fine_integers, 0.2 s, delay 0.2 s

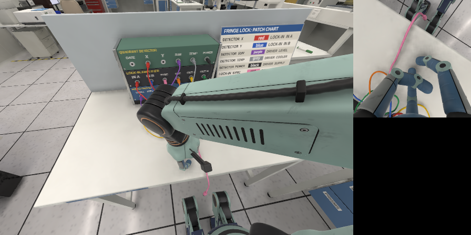R 255 127 877, 1 -29 -96, 0 96 -29, 26, tips 0 28 103, 15 8 146, -15 8 146. Base. Head -9 49. Camera 96 198 1276, 65 -10 -75, -15 -99 0
25545,12725,87726,1,31014,-4555,2551,0,2818,10259,1508,822,14633,-1477,822,14643,0,0,0,-1501,8514

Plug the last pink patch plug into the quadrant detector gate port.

25685,10209,87637,-138,31009,-4543,2740,0,2818,10229,1560,1057,14744,-1628,1034,14727,4,-3,-3,-1529,8509
